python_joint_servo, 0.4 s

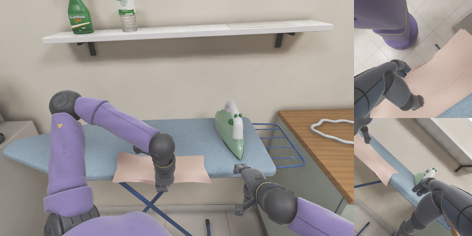R joints 130 23 -101 111 -125 40 -114, 575 59 902, 25 28 -93, 62 69 38, 83, tips 17 -11 104, 26 92 106, 7 92 106. L joints -7 135 45 136 108 -76 -63, 451 293 893, 57 58 -58, 41 40 82, 53, tips 17 -15 106, 26 -84 107, 7 -84 107. Torso joints 117. Camera 143 -130 1420, 58 63 -51, 72 -70 -5
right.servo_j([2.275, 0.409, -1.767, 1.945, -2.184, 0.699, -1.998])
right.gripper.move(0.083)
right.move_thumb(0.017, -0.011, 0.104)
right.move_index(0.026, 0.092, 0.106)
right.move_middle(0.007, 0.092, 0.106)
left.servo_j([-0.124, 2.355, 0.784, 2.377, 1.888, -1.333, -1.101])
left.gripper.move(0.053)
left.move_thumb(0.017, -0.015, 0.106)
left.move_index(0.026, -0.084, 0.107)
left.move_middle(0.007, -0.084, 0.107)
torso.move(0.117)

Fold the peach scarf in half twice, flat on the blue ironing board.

right.move_index(0.026, 0.093, 0.106)
left.servo_j([-0.133, 2.362, 0.782, 2.387, 1.878, -1.320, -1.083])
left.gripper.move(0.044)
left.move_thumb(0.017, -0.016, 0.106)
left.move_index(0.026, -0.076, 0.107)
left.move_middle(0.007, -0.076, 0.107)
